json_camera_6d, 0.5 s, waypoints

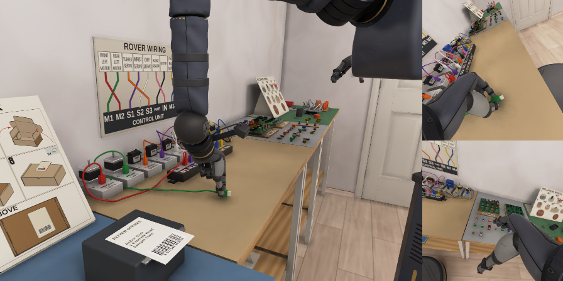R 584 -263 1217, -25 97 0, -72 -19 66, 96, tips 15 -12 123, 21 106 124, 4 106 125, -13 107 122, -28 104 102. L 28 127 730, 18 95 24, -17 28 -95, 0, tips 15 -35 124, 16 -57 125, 7 -44 65, -10 -41 57, -21 -40 52. Base. Camera 335, 2 -97 -25
{"right": {"position": [0.584, -0.263, 1.217], "rotation": [-0.641, -0.168, -0.749, -0.724, -0.190, 0.663], "gripper": 0.096, "thumb": [0.015, -0.012, 0.123], "index": [0.021, 0.106, 0.124], "middle": [0.004, 0.106, 0.125], "ring": [-0.013, 0.107, 0.122], "little": [-0.028, 0.104, 0.102]}, "left": {"position": [0.028, 0.127, 0.730], "rotation": [0.968, -0.134, -0.212, -0.169, 0.275, -0.946], "gripper": 0.000, "thumb": [0.015, -0.035, 0.124], "index": [0.016, -0.057, 0.125], "middle": [0.007, -0.044, 0.065], "ring": [-0.010, -0.041, 0.057], "little": [-0.021, -0.040, 0.052]}, "base": [0.000, 0.000, 0.000]}

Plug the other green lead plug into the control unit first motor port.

{"right": {"position": [0.585, -0.263, 1.217], "rotation": [-0.641, -0.168, -0.749, -0.724, -0.190, 0.663], "gripper": 0.096, "thumb": [0.015, -0.012, 0.123], "index": [0.021, 0.106, 0.124], "middle": [0.004, 0.106, 0.125], "ring": [-0.013, 0.107, 0.122], "little": [-0.028, 0.104, 0.102]}, "left": {"position": [0.083, 0.130, 0.717], "rotation": [0.980, -0.135, -0.145, -0.170, -0.193, -0.966], "gripper": 0.000, "thumb": [0.017, -0.050, 0.119], "index": [0.018, -0.044, 0.120], "middle": [0.007, -0.045, 0.063], "ring": [-0.011, -0.042, 0.056], "little": [-0.021, -0.041, 0.051]}, "base": [0.000, 0.000, 0.001]}
